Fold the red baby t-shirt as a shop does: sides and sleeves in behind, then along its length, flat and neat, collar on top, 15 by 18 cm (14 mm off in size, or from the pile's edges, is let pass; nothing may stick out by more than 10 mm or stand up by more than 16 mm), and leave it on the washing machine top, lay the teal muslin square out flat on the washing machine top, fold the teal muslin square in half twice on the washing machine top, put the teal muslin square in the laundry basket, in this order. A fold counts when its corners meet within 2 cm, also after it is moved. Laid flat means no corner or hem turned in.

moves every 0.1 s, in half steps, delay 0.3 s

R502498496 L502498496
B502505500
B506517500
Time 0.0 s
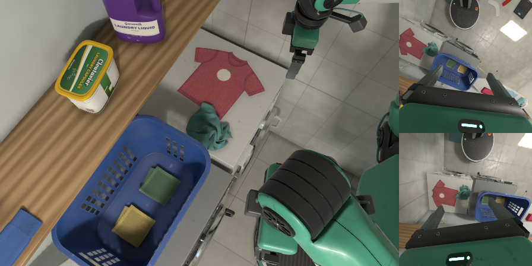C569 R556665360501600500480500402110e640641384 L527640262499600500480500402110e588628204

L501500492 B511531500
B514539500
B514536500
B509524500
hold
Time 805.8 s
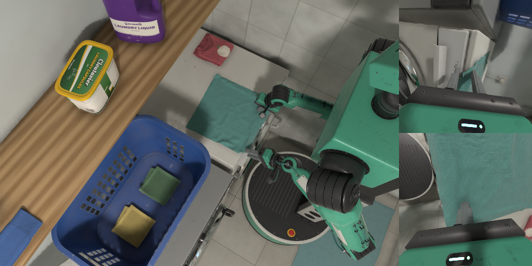C569 R566850413474595516413469539000e670821388 L551854360421547541460412524026e638806259

L498490502500500500493
L500492500
L502494498
L504496498
hold
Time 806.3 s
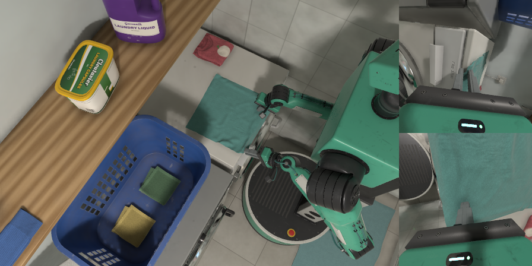C569 R566850413474595516413469539000e670821388 L550853361421547541460412524012e637806259

L500498500
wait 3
L502502500500500500506
L504506500500500500514
L504510500
L502512502500498500507
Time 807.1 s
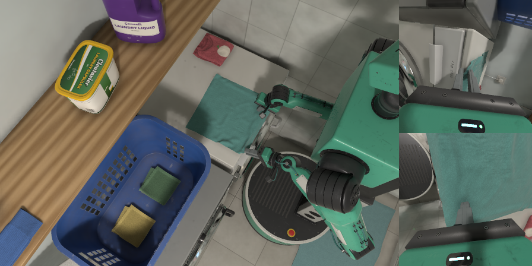C569 R566850413474595516413469539000e670821388 L550852360421547541460412524012e638806259

L500512504
L498510504
L494506503
L492502505500500500503
L492500505
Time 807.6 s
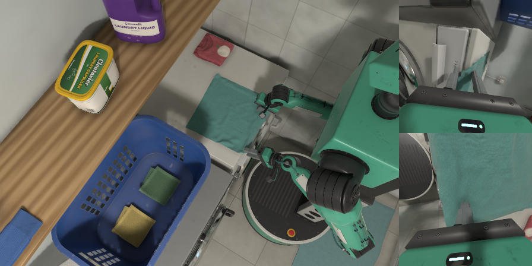C569 R566850413474595516413469539000e670821388 L551855361421546540460411523033e638806261

L492500505
hold
hold
hold
hold
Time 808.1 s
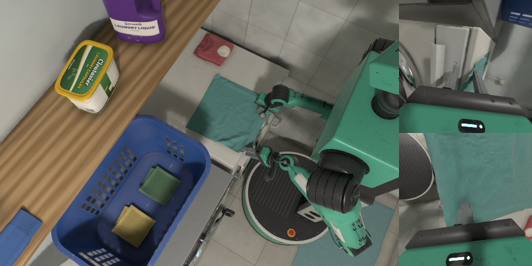C569 R566850413474595516413469539000e670821388 L549855362421546540460411524036e636808262

hold
L500496500500500500496
L500494500500502500489
L502492500
L504492500498502498493
L504490502
L506492502500500500493
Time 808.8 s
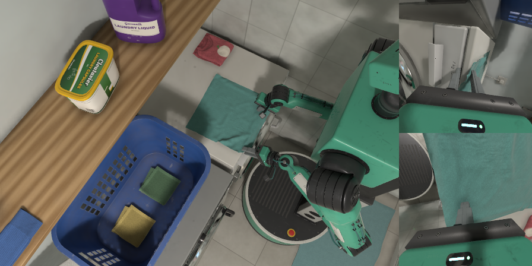C569 R566850413474595516413469539000e670821388 L549854363421546541460411524019e636807261

L506490500
L506490500500500500496
L504492498
L504494498
hold
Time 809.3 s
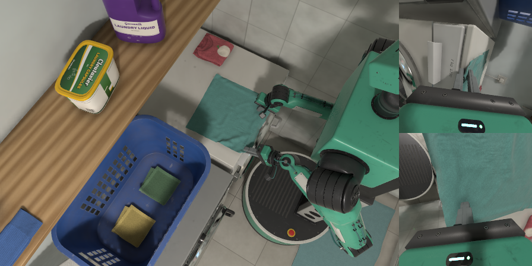C569 R566850413474595516413469539000e670821388 L550852363422547541460412524004e637807261

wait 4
L500500498
L500500496
L500500494
L500498494
L502498494
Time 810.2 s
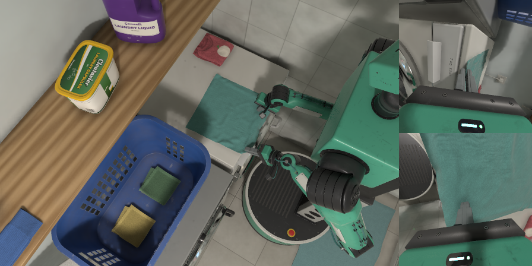C569 R566850413474595516413469539000e670821388 L550851362422547541460412524004e638806261

L502498494
L500498494
L500498494
L500500494
L502500494
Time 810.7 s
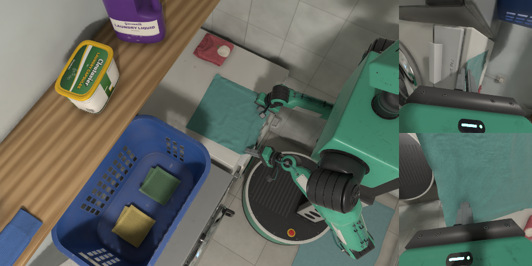C569 R566850413474595516413469539000e670821388 L550851361422547541460412524004e638806259

L502498494
L502498494
L500500494
L500500494
L502500494
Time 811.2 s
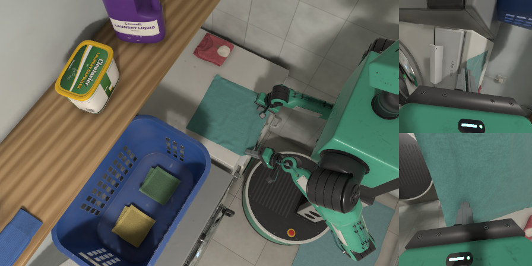C569 R566850413474595516413469539000e670821388 L551851359422547541460412524004e638805258

L502500496500498500500
hold
hold
hold
R496488500498496500500
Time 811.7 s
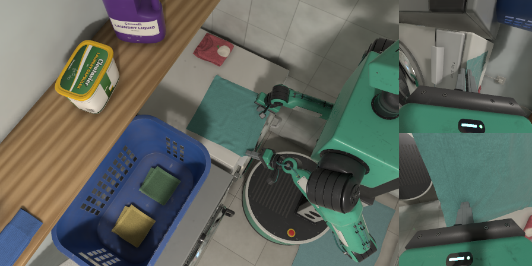C569 R566850413474595516413469539000e670821388 L551851358421547540459412524004e639804257

R492478499498490498500
R488480497496486500500
R485490493496482502500 L500498498
R479494484494480501500
R472494476492478501500
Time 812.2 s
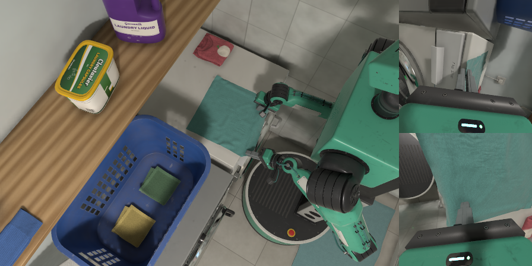C569 R565847413473596512411471534000e667821390 L551851358421547540459412524004e639805257

R462494469492478501500
R457496462492476501500
R453498456492476503500e461504513
R450498450492474503500
R452498452492476503500
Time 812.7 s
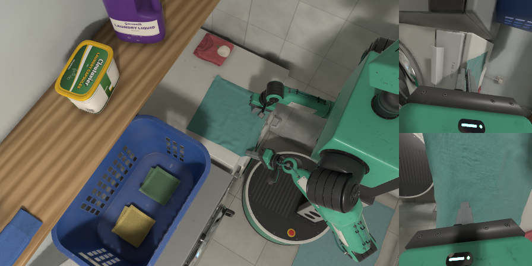C569 R556846406471596501406471518000e660822393 L551851358421547540459412524004e639804257

R452496454492476503500
R455498458492476501500
R459500464492478501500
R464504471492480503500
R468510475494484503500
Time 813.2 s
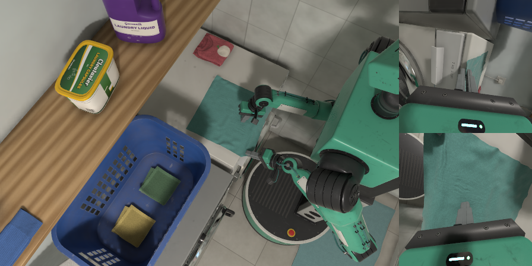C569 R544845394470595487405470498000e648823395 L551851358421547540459412524004e639804257

R474516480496486504500
R479514484498488502500
R489508491498494502500
hold
hold
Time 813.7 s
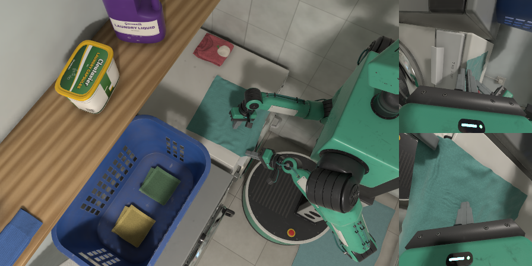C569 R535849387471593478407467485000e641822396 L551851358421547540459412524004e639805257

hold
hold
hold
R504498498
hold
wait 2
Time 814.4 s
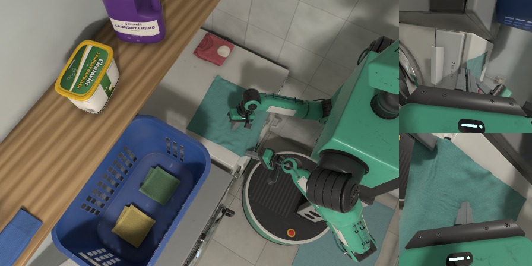C569 R535849387470593478407467485000e641822396 L551851358421547540459412524004e639805257

R500500500
R500502500
R500504498
hold
R500504498
hold
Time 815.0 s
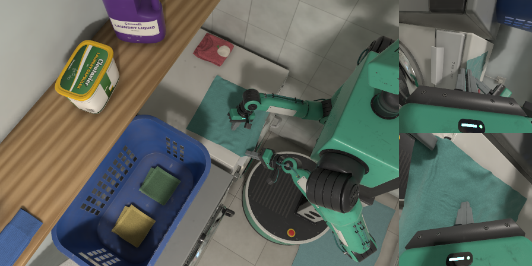C569 R534849387470593478407467485000e641822396 L551851358421547540459412524004e639804257

R502504498
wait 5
R502506498
hold
hold
hold
hold
L502498498
L502498496
L502498494
L502498494
L502498494
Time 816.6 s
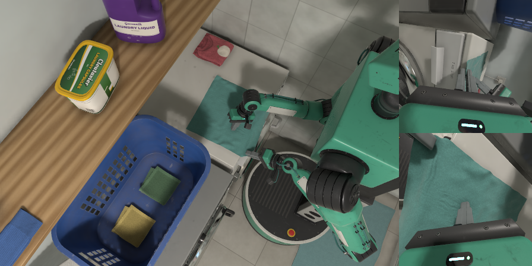C569 R534849387470593478407466485000e641822396 L551851358421547540459412524004e639804257

L502500494
L504500494
L504498494
L502498494
L503498492
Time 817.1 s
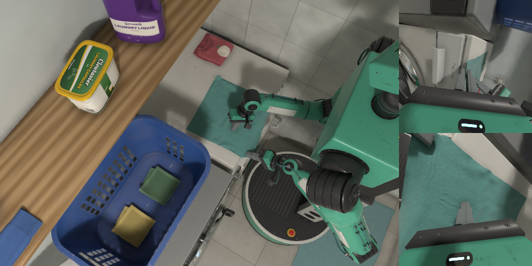C569 R534849387470593478407466485000e641822396 L552851356421547540459412524004e640804256

L505498492502502500500
L505498492
L502498494
L502498494
L502498494
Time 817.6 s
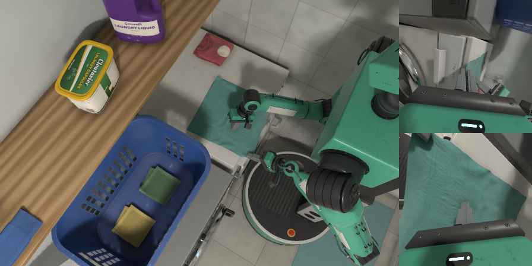C569 R534849387470593478407466485000e641822396 L552851355422547541460412524004e640802254

L504500494
L504500494
L502500494
L502498494
hold
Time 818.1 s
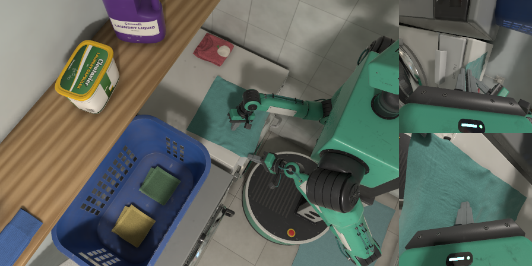C569 R534849387470593478407466485000e641822396 L553851353422547541460412524004e640802252

hold
L502498498
hold
hold
hold
hold
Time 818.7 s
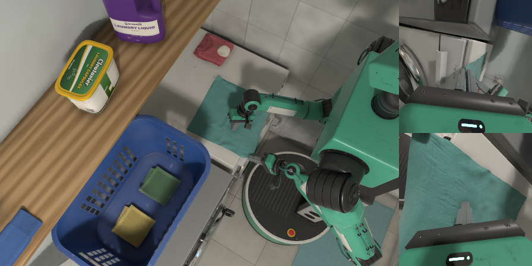C569 R534849387470593478407466485000e641822396 L553851352422547541460412524004e641801252

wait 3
L502502498500500500505
L502504496500500500510
L505504492
L505504492498500502506
R502504498 L505506492
L503506492500500500506
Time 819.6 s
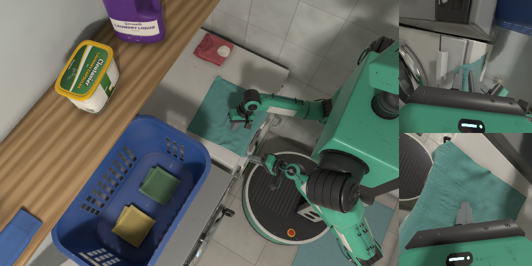C569 R534849387470593478407466485000e641822396 L553851352422547541460412524014e641801251

L503506490
L505504490500500500504
L505504492
L502504494
hold
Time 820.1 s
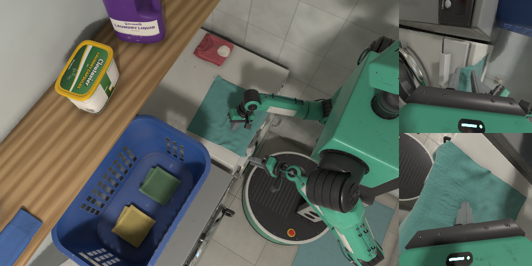C569 R534849387470593478407466485000e641822396 L555853349422547541460412524030e641800250

hold
hold
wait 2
L505502506502500502503
L507506513502500504507
L507508517503500506500
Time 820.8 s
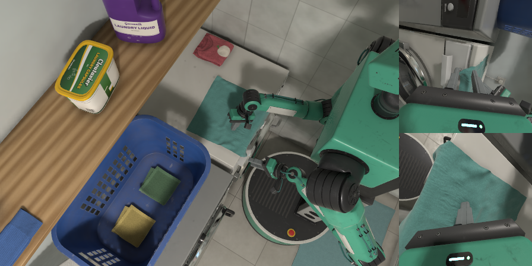C569 R534849387470593478407466485000e641822396 L555854349422547541460412524030e641799249

L506508519503498506505
L506508521503498506500
L506508523505500508506
L502508524505500508500
L500506524505500508504
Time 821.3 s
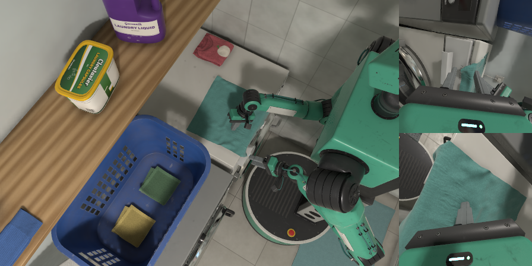C569 R534849387470593478407466485000e641822396 L556856354419541541465409521049e642801253

L500504526503500506500
L498504526502500504503
L494502528
L492502525500500500503
L488500523
